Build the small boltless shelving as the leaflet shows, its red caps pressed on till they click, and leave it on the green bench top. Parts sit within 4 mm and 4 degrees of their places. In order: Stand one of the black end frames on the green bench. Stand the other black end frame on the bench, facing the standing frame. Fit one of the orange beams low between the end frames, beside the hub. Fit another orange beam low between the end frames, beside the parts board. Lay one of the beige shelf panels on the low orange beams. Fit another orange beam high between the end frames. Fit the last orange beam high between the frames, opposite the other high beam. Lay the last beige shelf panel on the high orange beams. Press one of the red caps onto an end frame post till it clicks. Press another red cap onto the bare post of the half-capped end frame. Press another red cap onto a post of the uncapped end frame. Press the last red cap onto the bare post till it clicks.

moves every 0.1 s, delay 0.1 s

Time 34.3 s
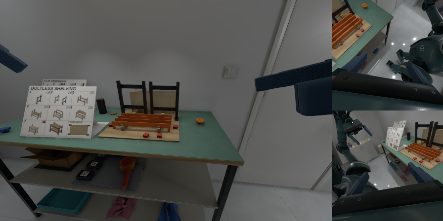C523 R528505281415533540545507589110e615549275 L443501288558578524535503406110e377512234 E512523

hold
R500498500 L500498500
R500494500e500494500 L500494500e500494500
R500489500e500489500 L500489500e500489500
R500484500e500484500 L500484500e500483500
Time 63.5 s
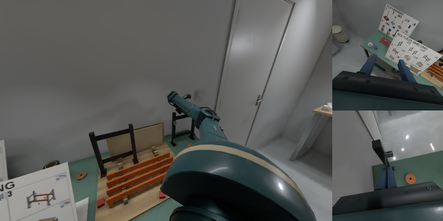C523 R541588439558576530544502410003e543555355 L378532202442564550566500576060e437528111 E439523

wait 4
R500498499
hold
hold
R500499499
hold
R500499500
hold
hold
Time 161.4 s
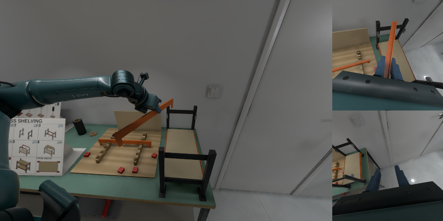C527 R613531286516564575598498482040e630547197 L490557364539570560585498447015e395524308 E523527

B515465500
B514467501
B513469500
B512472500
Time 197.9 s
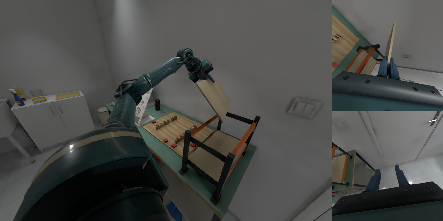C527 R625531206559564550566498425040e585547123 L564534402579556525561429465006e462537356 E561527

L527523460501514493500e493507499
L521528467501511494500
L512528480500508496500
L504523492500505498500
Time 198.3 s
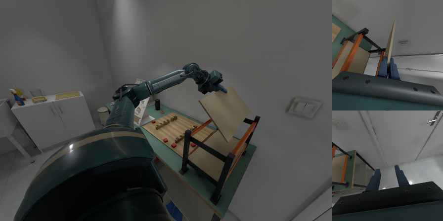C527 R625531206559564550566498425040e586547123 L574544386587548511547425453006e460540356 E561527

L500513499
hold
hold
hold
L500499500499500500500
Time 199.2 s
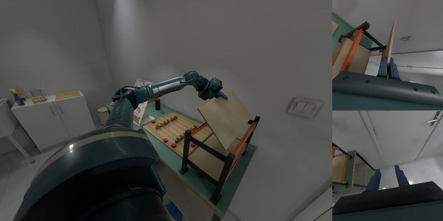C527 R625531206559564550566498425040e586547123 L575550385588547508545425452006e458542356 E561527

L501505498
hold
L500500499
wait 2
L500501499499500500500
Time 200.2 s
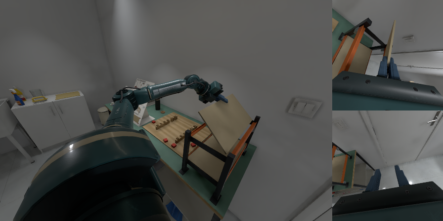C527 R625531206559564550566498425040e586547123 L576554384587548508546424453006e459542356 E561527

L503501501
hold
L500500499500500498500
L499500498501500498500
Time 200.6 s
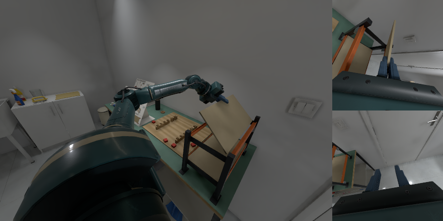C527 R625531206559564550566498425040e585547123 L577554384587549508546425453006e460542356 E561527

L499501496501500498500
L502500495
L504500494
L505500493
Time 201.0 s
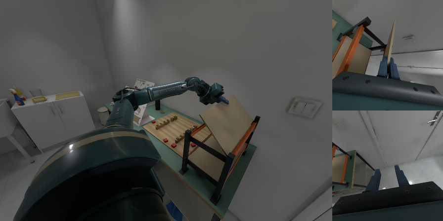C527 R625531206559564550566498425040e586547123 L577555383588547509545425452006e459543356 E561527

L504501494
L503502495
L503503496
hold
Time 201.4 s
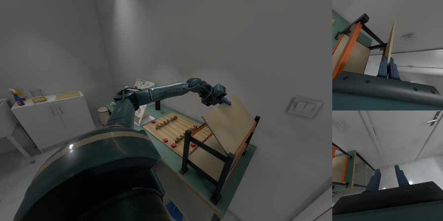C527 R625531206559564550566498425040e586547123 L579556381588547509545425452006e460543356 E561527

hold
L500500499
hold
L500500499500500500516
L500500500
L500501501
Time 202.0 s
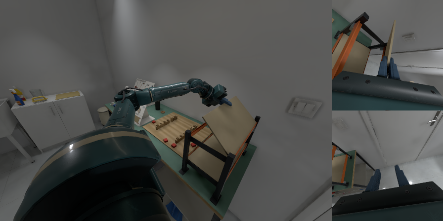C527 R625531206559564550566498425040e586547123 L579556380588547508545424452007e460543356 E561527

L497507504
L494514507
L491519509
L491521509
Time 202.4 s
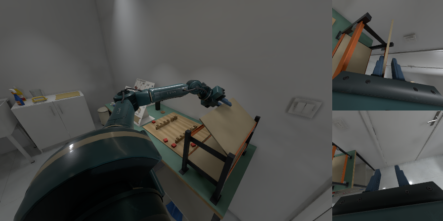C527 R625531206559564550566498425040e586547123 L578559382588547509545425452022e459544356 E561527

L490521510
L489520511
L489519512
L490518511
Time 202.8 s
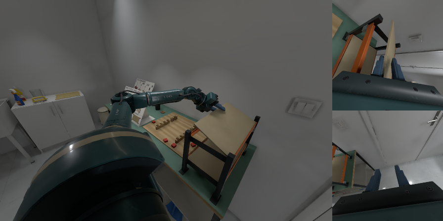C527 R625531206559564550566498425040e585547123 L574568386588547509545424452022e456545355 E561527

L491516509
L493513507
L495506505
L497499504
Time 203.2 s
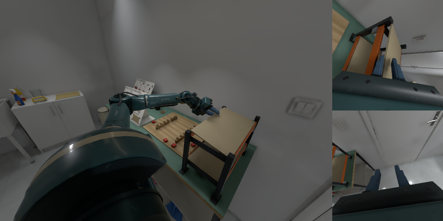C527 R625531206559564550566498425040e586547123 L570575390588547509545424452022e454547354 E561527

L497495503
L497495503
hold
L499499501
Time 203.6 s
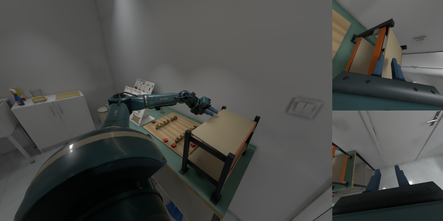C527 R625531206559564550566498425040e586547123 L569574392588547509545425452022e453547354 E561527

hold
hold
L488495500500500501500
L477494502501501502500
L470506512505503504500
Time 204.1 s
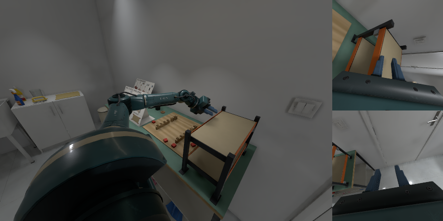C527 R625531206559564550566498425040e585547123 L567573392588547509545425452022e452546354 E561527

L470523521510506507520
L473532523512507509500
L477533517513508510500
L480533509514508510500
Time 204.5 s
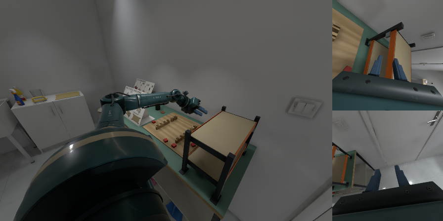C527 R625531206559564550566498425040e586547123 L555580399584554509548435441034e447546352 E561527

L481533503514508510500
L484534498513507510500
L486534495513507510500
L487534492514507510500
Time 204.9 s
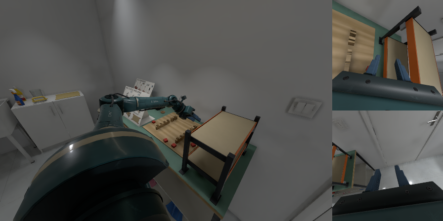C527 R625531206559564550566498425040e586547123 L547594401576564512548456424042e445547351 E561527

L488533490514508510500
L488535489513508510500
L488537488513507510500
L487539487513507509500
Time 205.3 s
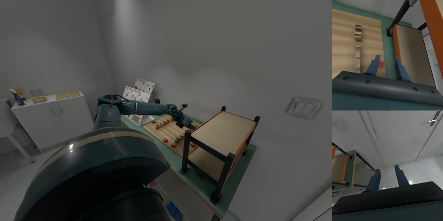C527 R625531206559564550566498425040e586547123 L542608397568572517544479413042e444547350 E561527

L488538487511506508500
L493532492507504506500
L500523497504502503500
L502512500
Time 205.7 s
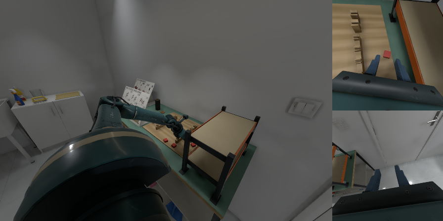C527 R625531206559564550566498425040e586547123 L538623392561576523538498407042e444548350 E561527

hold
L500500500500500500500
hold
L501501500
L506507502500501500500
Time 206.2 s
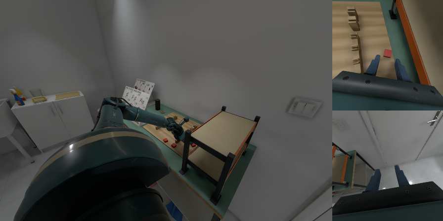C527 R625531206559564550566498425040e586547123 L538627392560576524537500407042e445549351 E561527

L512515504
L515520505500501500500
L516520506
L513516505
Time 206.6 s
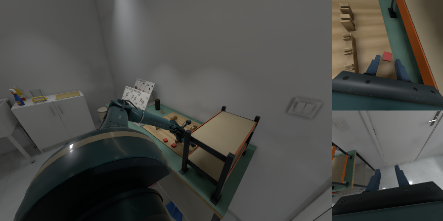C527 R625531206559564550566498425040e585547123 L543633394561576523536500407042e451552353 E561527

L509512503
L504506502
hold
hold
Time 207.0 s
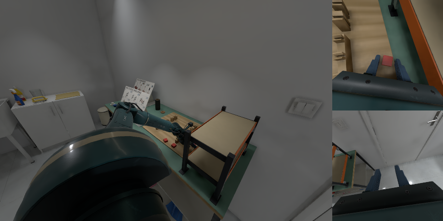C527 R625531206559564550566498425040e586547123 L546637395561576523536500407042e456556354 E561527

L501500500500500500460
L500500500500500500460
L500500500500500500465
hold
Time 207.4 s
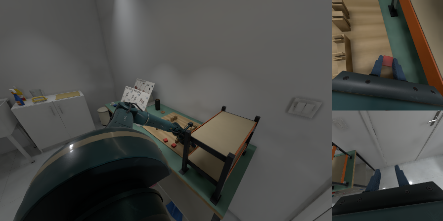C527 R625531206559564550566498425040e586547123 L546637395561576523536500407026e456556354 E561527

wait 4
E492500
E469499
E440498
E422497
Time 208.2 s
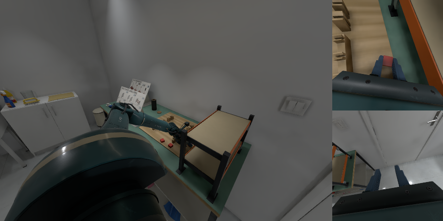C527 R626531213555564554571498429040e592547128 L536637398559576527542500409025e448556351 E557527

E425497
E450498
hold
hold
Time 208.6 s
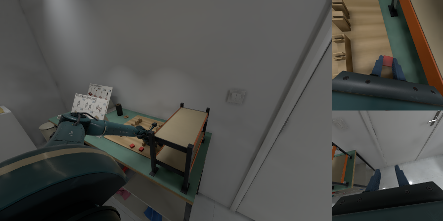C526 R625531249538564567588498452040e616547158 L487638400549576542566500425025e416556332 E541526

hold
hold
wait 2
L500485500
L500468500
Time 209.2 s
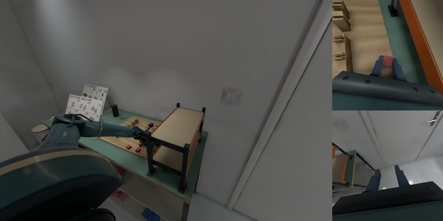C526 R625531251537564568589498454040e617547160 L484638400548576543567500426025e414556330 E540526

L500453500
L500448500
L500444501
L500443500
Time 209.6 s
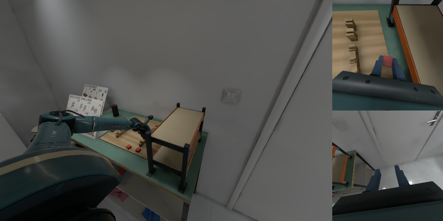C526 R625531251537564568589498454040e617547160 L484620400548576543567500426025e409551327 E540526

L501443500
L502444501499499500500
L505444502499497500500
L509445503500495500500
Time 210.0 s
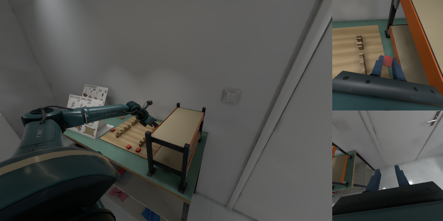C526 R625531251537564568589498454040e617547160 L485596400548576543567499426025e406547324 E540526

L517447505500494500500
L525451507500492500500
Re501500500 L535459509500491500500e532495525
L543468510501491500500e540494527
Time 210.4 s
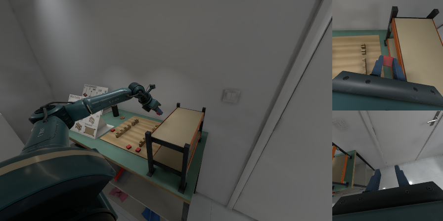C526 R625531251537564568589498453040e618547160 L491574402545576546573499432025e411546328 E540526

L550478511501491500500e545493526
L553487511500491500500
L554495511500491500500
L555501511501491500500
